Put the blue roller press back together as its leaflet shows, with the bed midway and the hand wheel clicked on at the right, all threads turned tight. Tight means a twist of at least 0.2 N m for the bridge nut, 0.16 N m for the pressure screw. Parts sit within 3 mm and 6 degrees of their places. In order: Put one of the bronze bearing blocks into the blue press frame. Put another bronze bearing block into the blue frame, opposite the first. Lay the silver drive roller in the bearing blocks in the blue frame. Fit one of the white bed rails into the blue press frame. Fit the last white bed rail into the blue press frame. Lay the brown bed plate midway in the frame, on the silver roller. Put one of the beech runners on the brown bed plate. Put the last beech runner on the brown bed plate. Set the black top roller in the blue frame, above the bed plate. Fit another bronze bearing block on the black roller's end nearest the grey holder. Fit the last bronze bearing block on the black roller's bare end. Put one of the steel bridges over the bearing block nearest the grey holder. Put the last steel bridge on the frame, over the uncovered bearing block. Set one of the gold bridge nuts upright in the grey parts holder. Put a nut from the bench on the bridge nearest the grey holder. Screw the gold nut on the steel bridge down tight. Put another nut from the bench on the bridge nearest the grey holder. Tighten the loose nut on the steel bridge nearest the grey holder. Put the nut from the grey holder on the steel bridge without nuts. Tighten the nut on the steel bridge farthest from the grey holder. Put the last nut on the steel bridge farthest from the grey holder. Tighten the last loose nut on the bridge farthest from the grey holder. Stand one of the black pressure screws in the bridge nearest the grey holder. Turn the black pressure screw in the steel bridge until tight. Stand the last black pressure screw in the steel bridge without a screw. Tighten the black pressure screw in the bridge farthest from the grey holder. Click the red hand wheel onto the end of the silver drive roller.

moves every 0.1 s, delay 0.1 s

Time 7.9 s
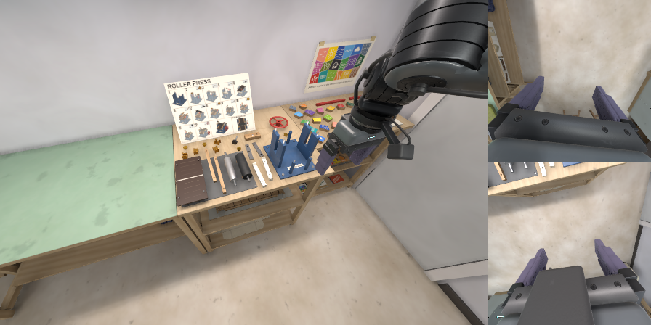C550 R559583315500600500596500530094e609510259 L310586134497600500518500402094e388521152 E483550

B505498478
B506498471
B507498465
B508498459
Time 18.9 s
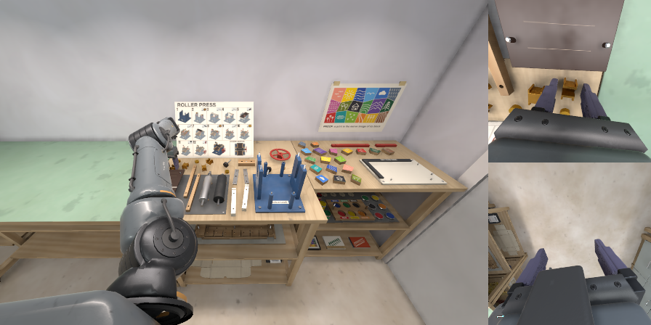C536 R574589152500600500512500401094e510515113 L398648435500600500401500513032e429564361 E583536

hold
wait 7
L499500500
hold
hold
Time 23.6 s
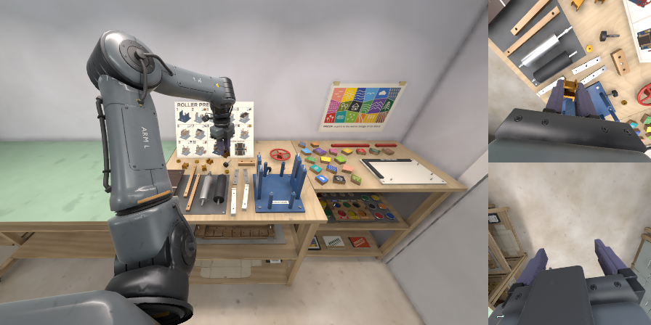C536 R574589152500600500512500401094e510515113 L479603406500600500571500570024e445512337 E583536

L524494493500518500500e502505507
L524494492500518500500e503506507
L524494492500518500500e504507508
L524495492500519500500e505507509
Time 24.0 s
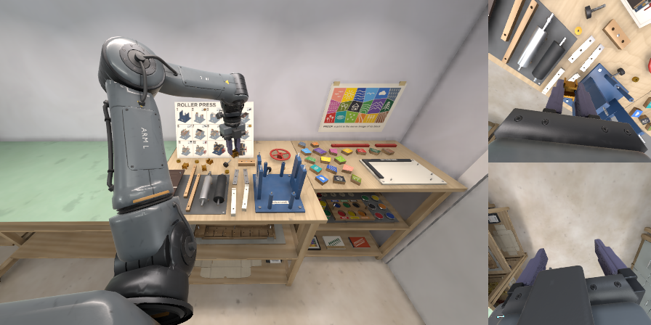C536 R574589152500600500512500401094e510515113 L490600402500600500588500547024e446514339 E583536

L525494492500519500500e508505508
L526494492500518500500
L530495491500518500500
L534495489499517500500e518501505
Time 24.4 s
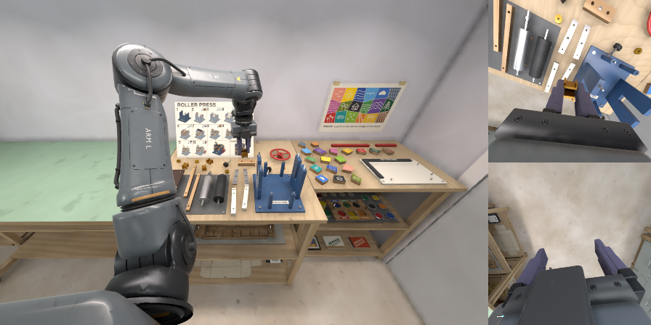C536 R574589152500600500512500401094e510515113 L501598399500600500598500520024e449516342 E583536

L533497489499512500500e517504507
L528501491500507500500
L517508494
L507512498
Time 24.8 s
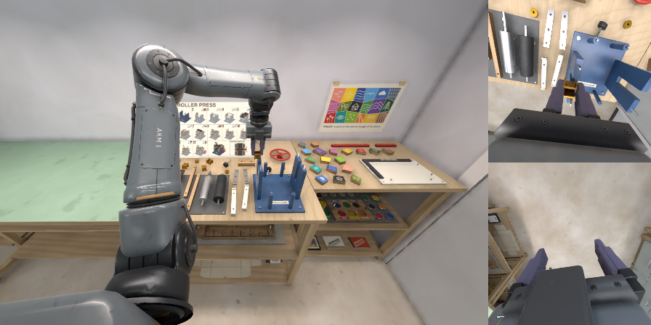C536 R574589152500600500512500401094e510515113 L515597394500600500600500501024e458516344 E583536

L501509500500500499500
hold
hold
hold
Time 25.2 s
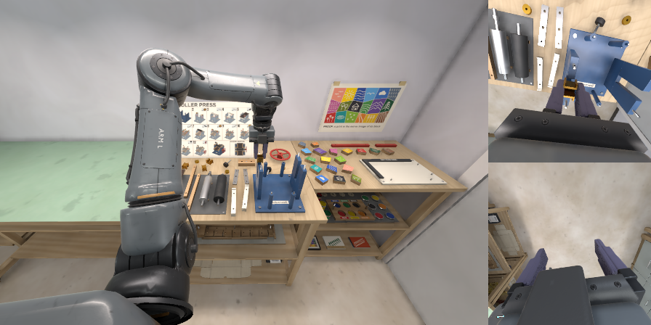C536 R574589152500600500512500401094e510515113 L516601394500600500600500500024e457518346 E583536

hold
L501503499
L501506499500500501500
L501507499
L500505500
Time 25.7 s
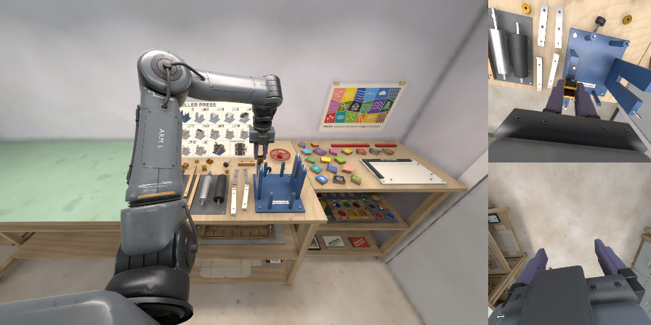C536 R574589152500600500512500401094e510515113 L517602393500600500600500500024e458519346 E583536

L500504500
L500503500
L500502500
hold
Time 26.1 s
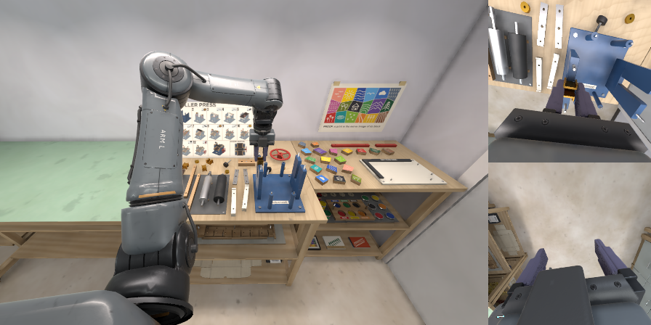C536 R574589152500600500512500401094e510515113 L517604393500600500600500500024e458520347 E583536

hold
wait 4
L501499501
hold
hold
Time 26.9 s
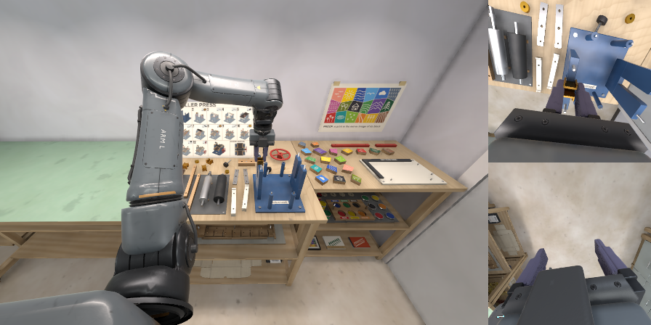C536 R574589152500600500512500401094e510515113 L517604393499600500600501500024e458520347 E583536

L500500500
L500502500
L500513500
L500524500
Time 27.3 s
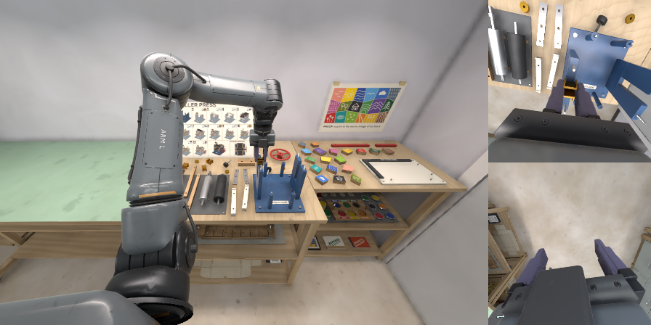C536 R574589152500600500512500401094e510515113 L517605393500600500600500500024e458520347 E583536

L500530500
L500530500
L500530500
L500529500
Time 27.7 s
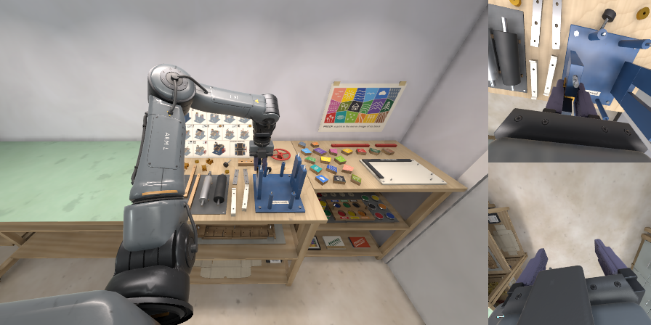C536 R574589152500600500512500401094e510515113 L517618393499600500600501500024e457526352 E583536

L500523500
L500516500500500500510
L500508500
hold
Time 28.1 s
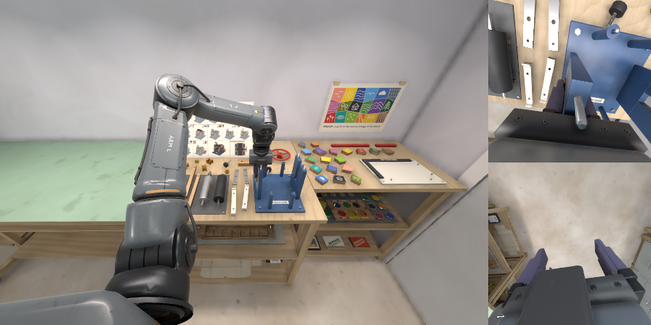C536 R574589152500600500512500401094e510515113 L517628393499600500600501500024e457531355 E583536

L500500501
hold
hold
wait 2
L500489500
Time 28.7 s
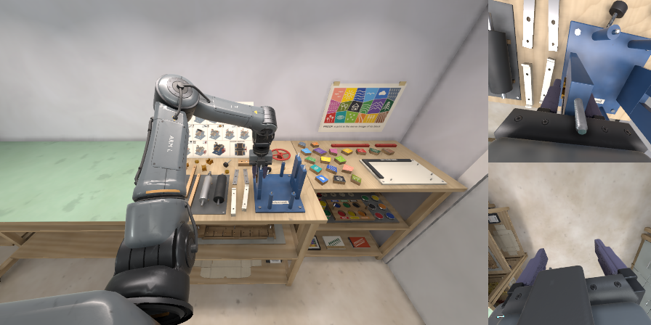C536 R574589152500600500512500401094e510515113 L517628393499600500600501500034e457531356 E583536

L500476500
L500466500
L500462500
L500460500
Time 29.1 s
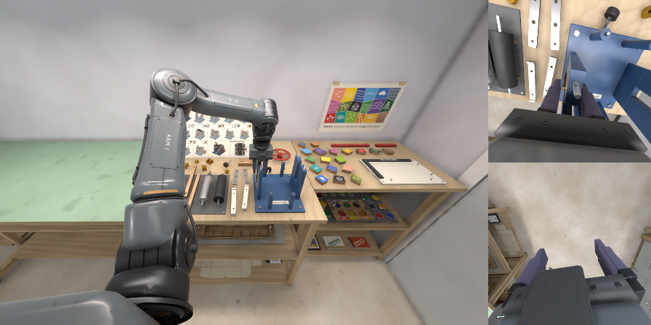C536 R574589152500600500512500401094e510515112 L517619393500600500600500500034e457527353 E583536

L500460500
L496466503499499500500
L490474509499498500500
L480486517500495500500
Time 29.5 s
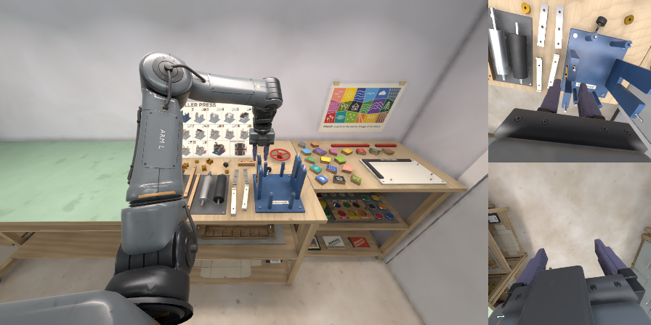C536 R574589152500600500512500401094e510515113 L515600395500600500600500501034e458518345 E583536

L471497524500492500500
L466507529500489500500
L464513531500487500500
L463517531500486501500
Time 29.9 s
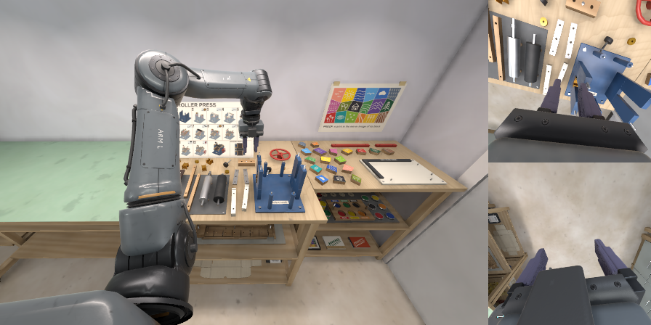C536 R574589152500600500512500401094e510515112 L505599404500600500599500513034e455520347 E583536

L462519532501485501511
L463520532501485500500
L463519532500486500500
L463518532500486500500
